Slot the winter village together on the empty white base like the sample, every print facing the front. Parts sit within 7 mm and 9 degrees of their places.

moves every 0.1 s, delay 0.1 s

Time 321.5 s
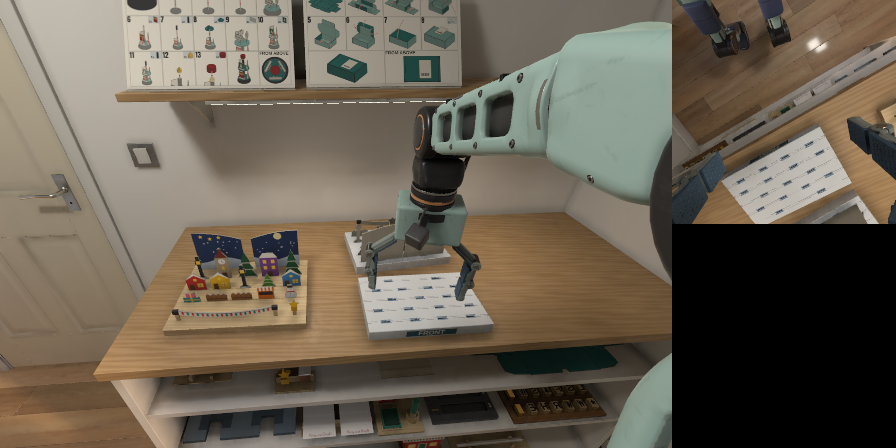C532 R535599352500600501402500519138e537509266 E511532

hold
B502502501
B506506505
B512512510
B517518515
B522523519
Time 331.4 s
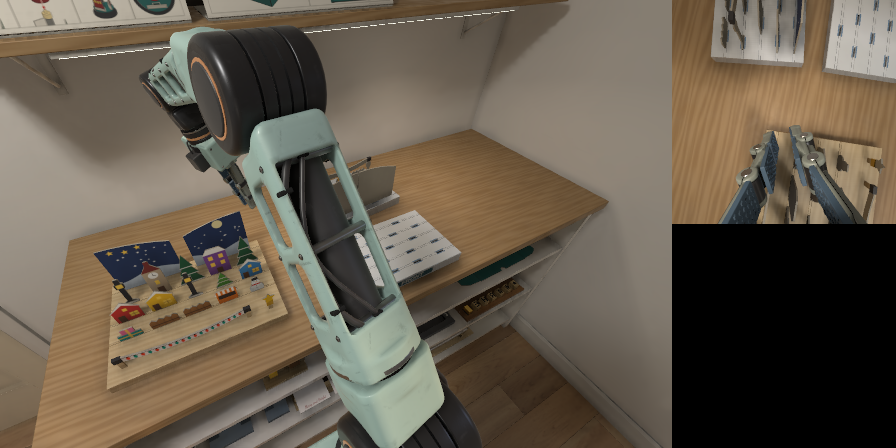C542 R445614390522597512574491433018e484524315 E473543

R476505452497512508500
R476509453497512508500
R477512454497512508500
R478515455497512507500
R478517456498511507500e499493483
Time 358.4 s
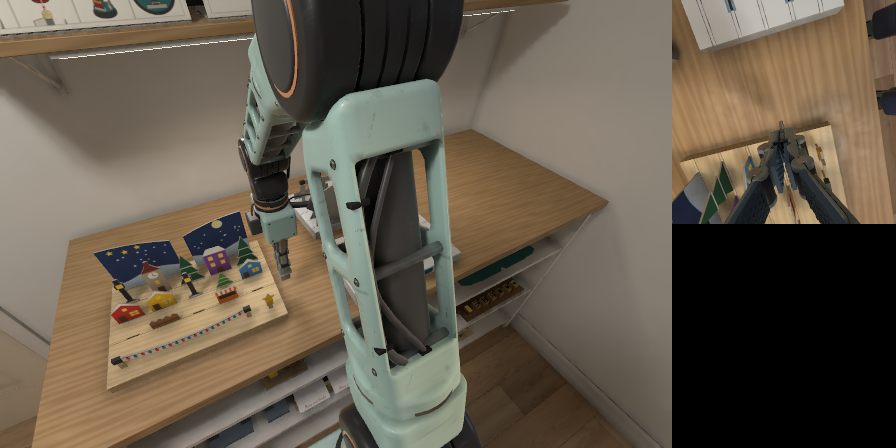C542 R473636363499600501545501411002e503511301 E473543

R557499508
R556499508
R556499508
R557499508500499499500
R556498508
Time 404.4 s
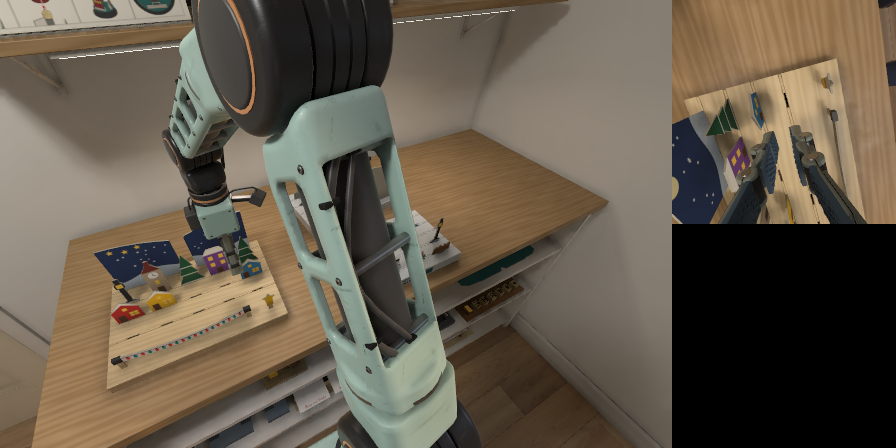C542 R438630358500600500545500411018e490515304 E473543

R447500485
R447499486
R448499486
R452500487
R460502489
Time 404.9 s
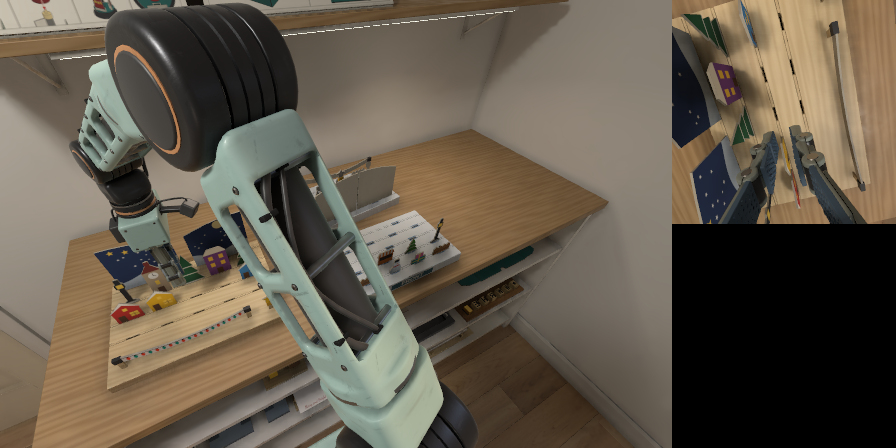C542 R412630351500600500545500411018e478521305 E473543

R472505492
R483508495
R491509498
hold
hold
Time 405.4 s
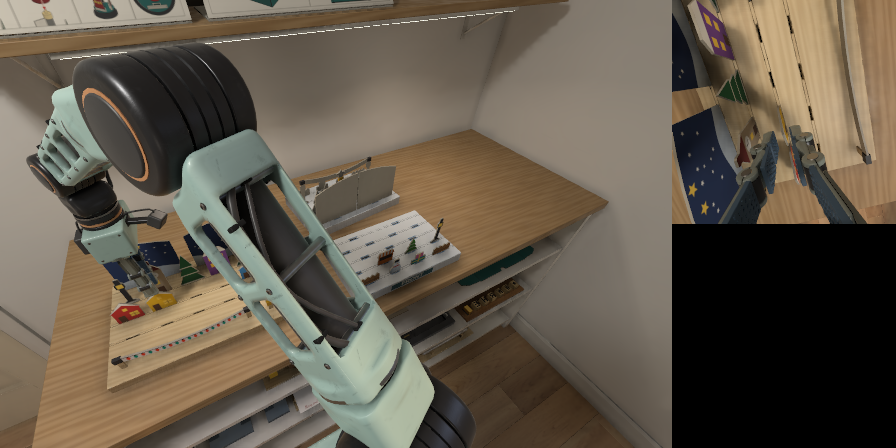C542 R401634348500600500545500411018e470527306 E473543

hold
R500500500
R500501500
R500505500500501500500
R500509500
R500515500
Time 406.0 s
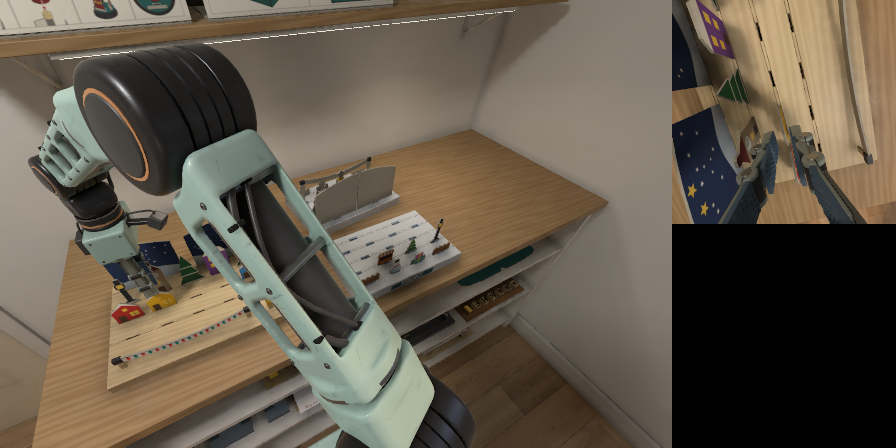C542 R401635348499600500545501410018e469528307 E473543

R500519500
R500517501
R500511501
R500505500
R500503499
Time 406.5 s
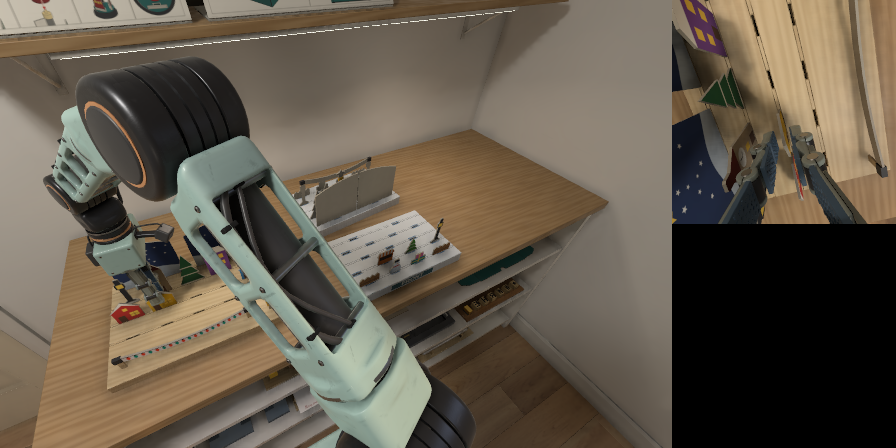C542 R401642348499600500544500410018e467530308 E473543

hold
hold
R500500500501500500482
hold
R500500500500500500500
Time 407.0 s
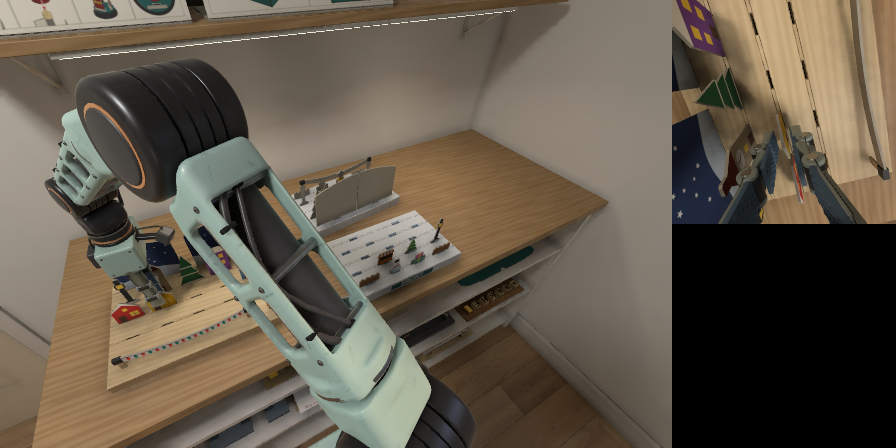C542 R401643348499600501545501410016e467530308 E473543

R500500501
hold
hold
R500499500
R500495500
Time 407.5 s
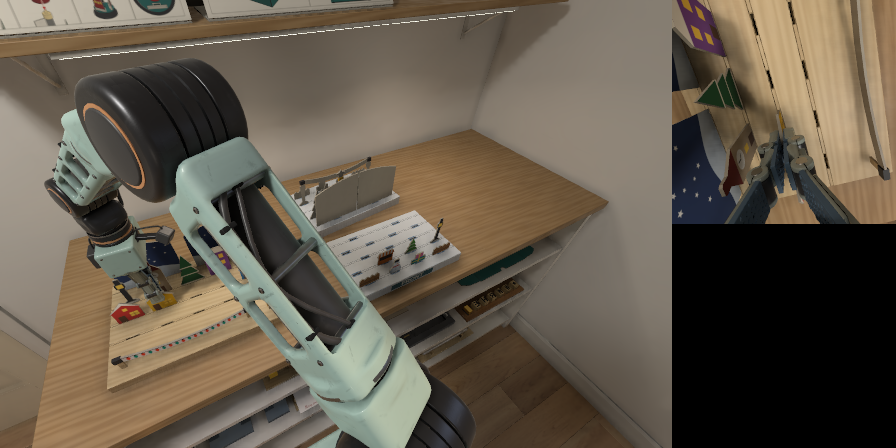C542 R401643348499600501545501410002e467530308 E473543

R500489500
R500481500
R502476501
R511480504
R522488507
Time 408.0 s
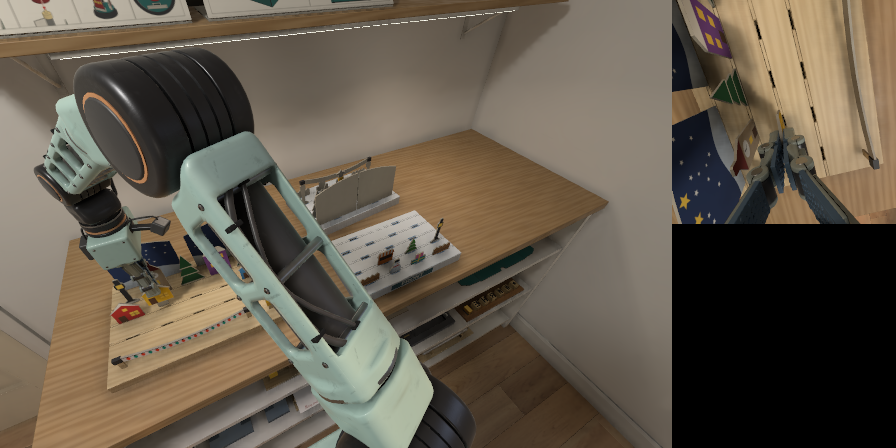C542 R401636348499600501545501410002e469527307 E473543

R532494511
R539498514
R545500516
R549499517
R551499518
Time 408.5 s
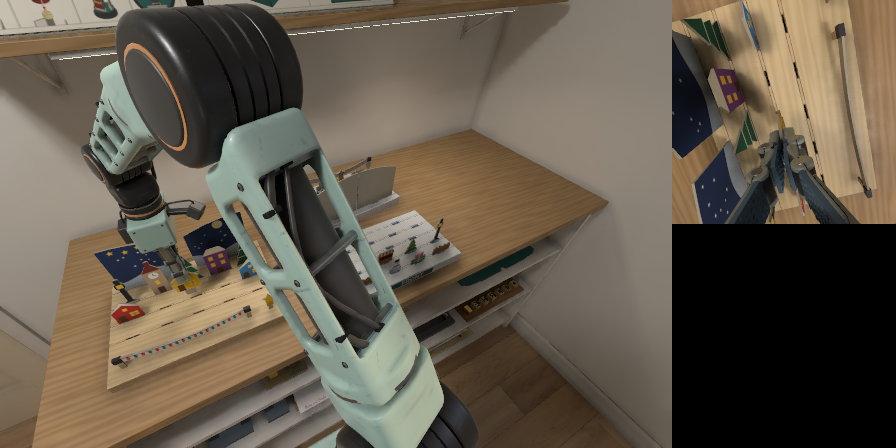C542 R422632355499600501545501410002e484519306 E473543

R552499518
R552499518
R551499518
R551500518
R551500518
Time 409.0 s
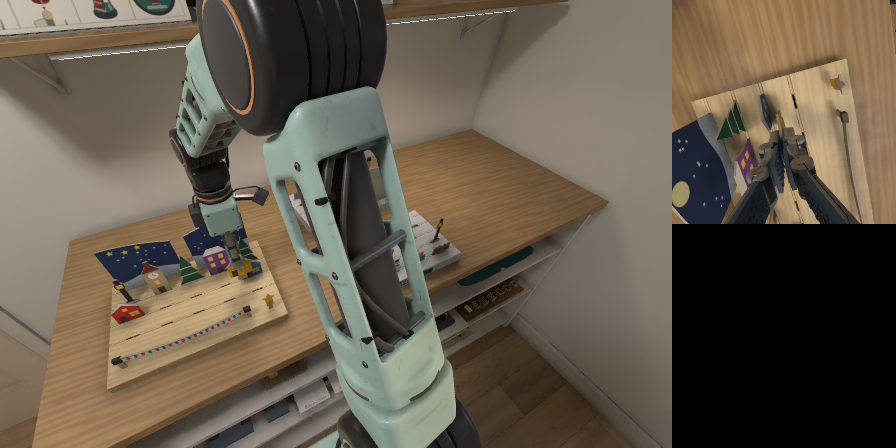C542 R447632364499600501545501410002e494515306 E473543

R551499518
R551499518
R551499518e513499501
R551499518e512500502
R551499518500499499500e513500505
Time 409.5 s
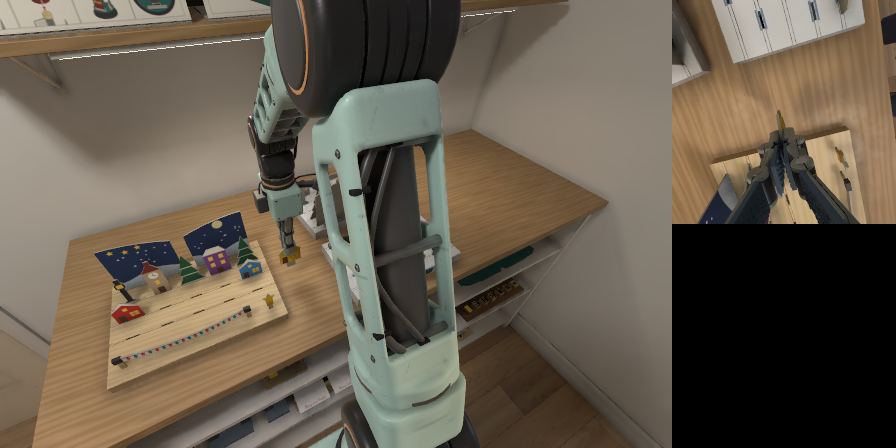C542 R475631374499600501545501410002e504513306 E473543

R551499518e513501507
R551500518
R551500519
R551499519500500499500
R551499518
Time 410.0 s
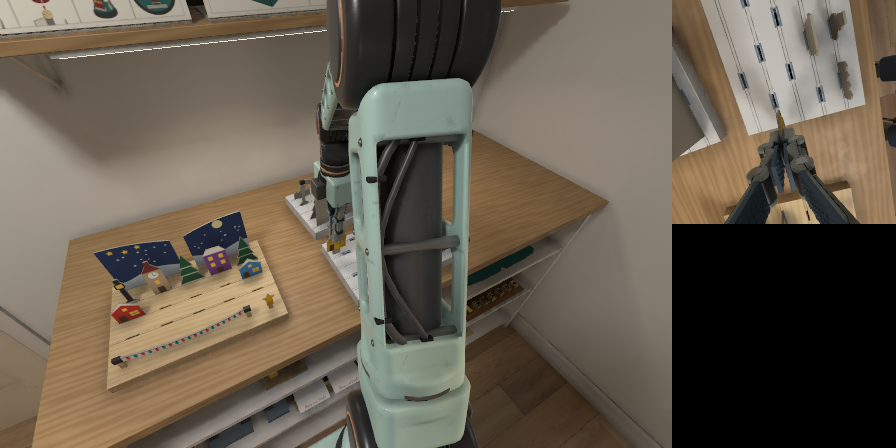C542 R506631385500600500545500411002e513514311 E473543

R551499518
R551500518
R551500518
R551499518
R548499517
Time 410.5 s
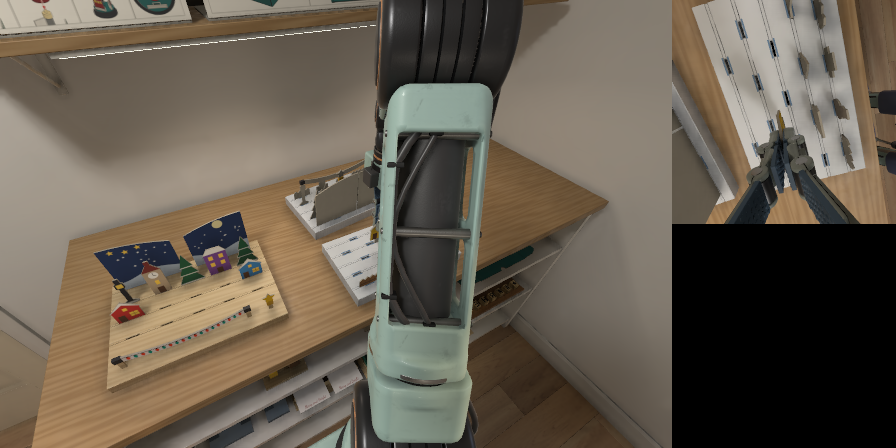C542 R533631394500600500545500411002e522519319 E473543

R544500516
R535503513
R526505509
R516508505
R508508503
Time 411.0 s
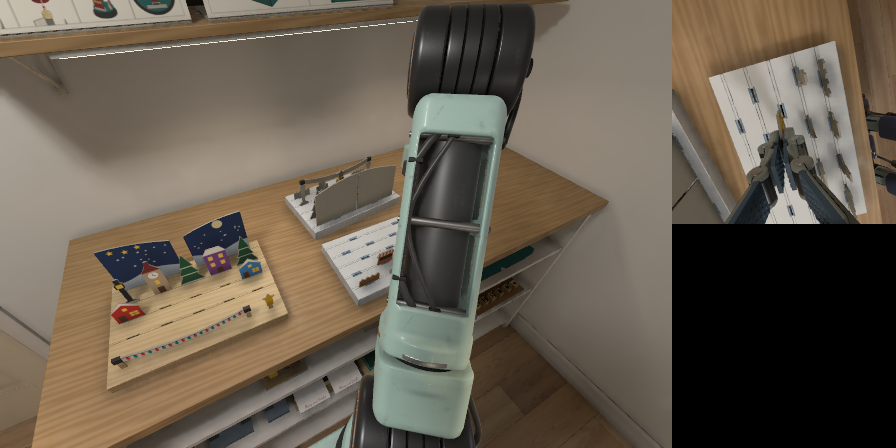C542 R553632401501600500546500411002e529524326 E473543

R502505501500499500500
hold
hold
R500500500
R500502501
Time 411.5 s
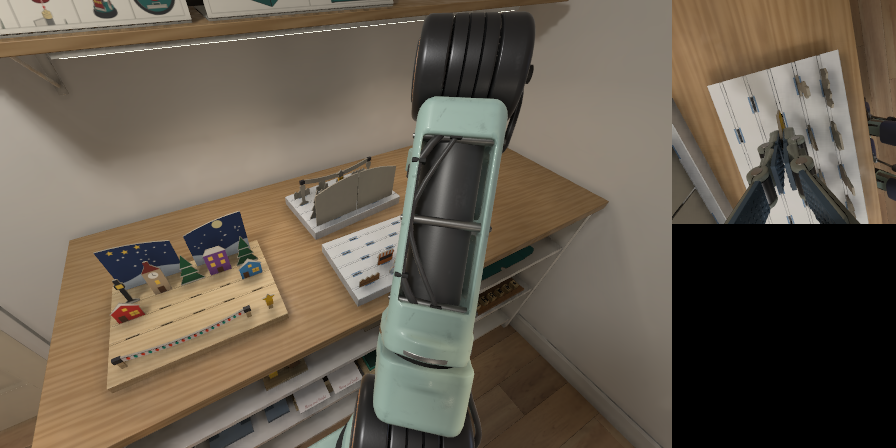C542 R554634401501600500546500411002e529525327 E473543

R500503500
R500505500
R500506500
R500509500
R500511500
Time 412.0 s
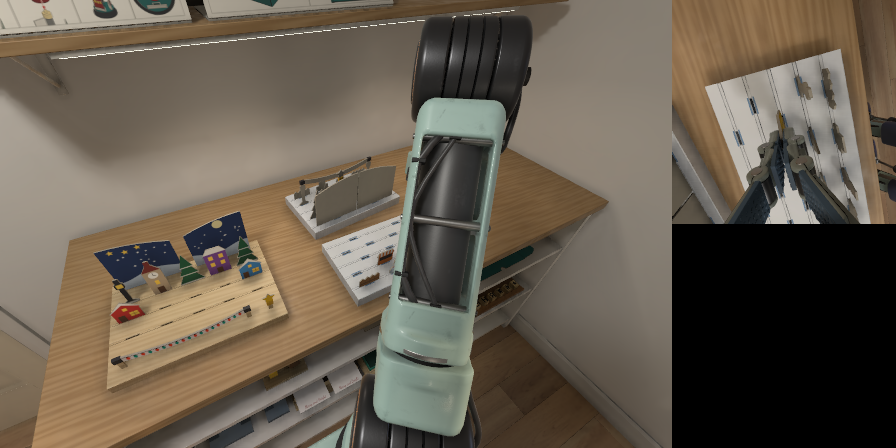C542 R554636402501600500546500411002e530525328 E473543

R500512500
R500511500
hold
hold
hold
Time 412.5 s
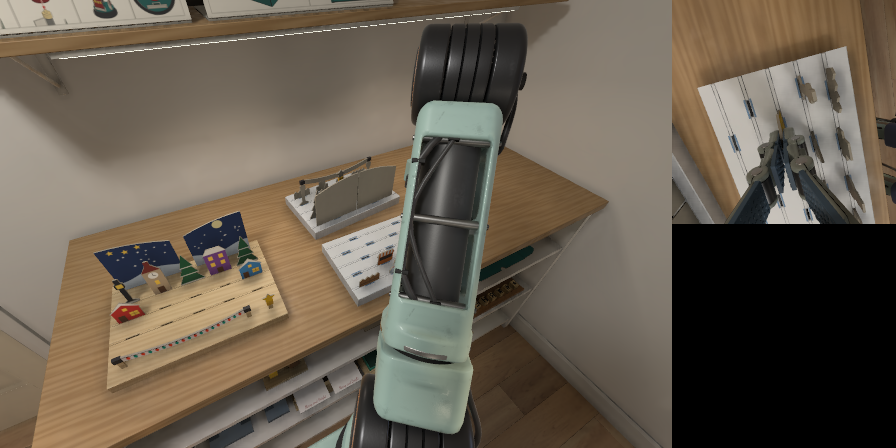C542 R554641402500600500546500411002e530527329 E473543

hold
R500500500500500500512
hold
hold
hold
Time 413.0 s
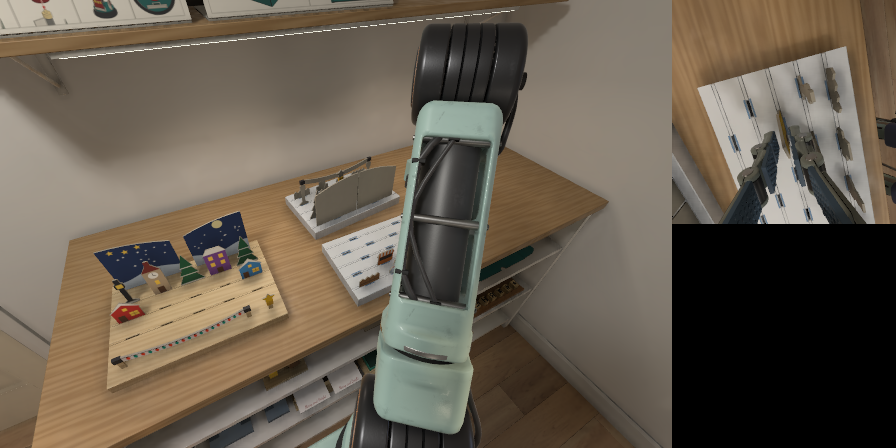C542 R554641402500600500546500411018e530527329 E473543

R500498500
R500493500
R500484500
R500476500
R496475498e493491491
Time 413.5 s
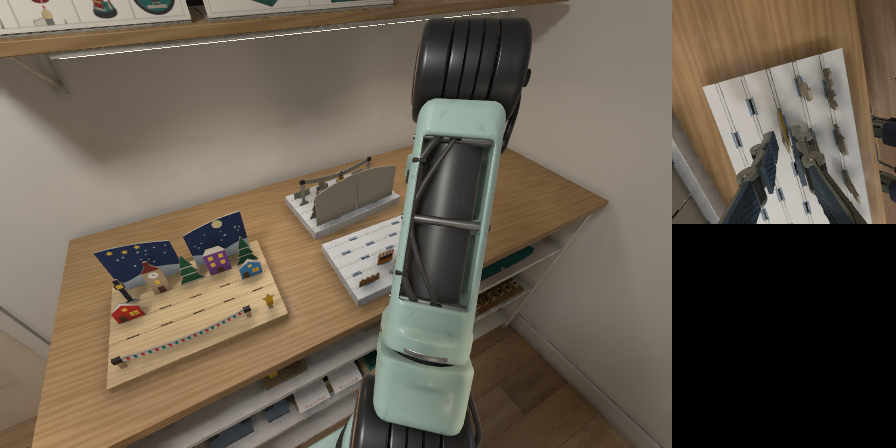C542 R554636401500600500546500411018e530526328 E473543

R488481495
R477489492
R468495488
R459499485
R452501483
